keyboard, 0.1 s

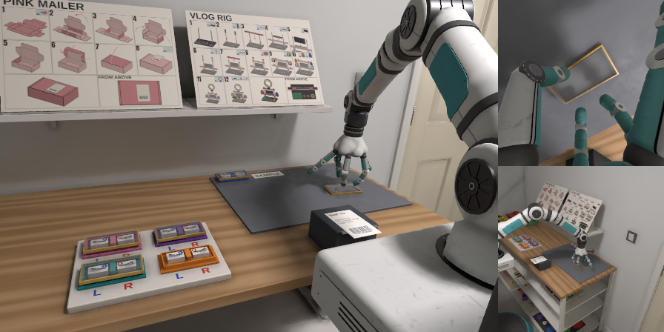R 337 396 1017, -1 100 3, 25 3 -97, 57, tips 0 -37 147, 112 -37 129, 21 30 147, -21 29 147, -112 -37 129. Base. Camera 453, 1 34 94, 100 -4 0

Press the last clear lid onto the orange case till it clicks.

> z21 thumb 0 -3 0 middle 2 2 0 ring -2 2 0
